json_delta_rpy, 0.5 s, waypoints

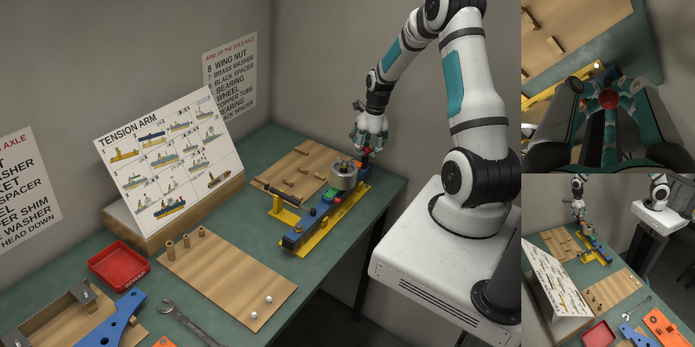R 444 -362 134, 0 0 -100, -99 -13 0, 32, tips 0 -24 146, 23 -10 147, 17 18 147, -10 21 146, -22 -4 146. Base. Camera -17 802 953, 49 -62 -61, -78 -63 2

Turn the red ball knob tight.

{"arm": {"position": {"x": -0.1, "y": -0.1, "z": -0.1}, "rotation": {"roll": -0.2, "pitch": 0.3, "yaw": 0.1}, "grip": 0.36, "thumb": {"thumb_x": 0.0, "thumb_y": -13.3, "thumb_z": -0.2}, "index": {"index_x": 11.9, "index_y": -2.2, "index_z": -0.3}, "middle": {"middle_x": 5.3, "middle_y": 11.8, "middle_z": -0.3}, "ring": {"ring_x": -11.3, "ring_y": 9.9, "ring_z": -0.1}, "little": {"little_x": -12.4, "little_y": -6.5, "little_z": -0.2}}, "base": {"forward": 0.0, "left": -0.5, "turn_left": 0.0}}
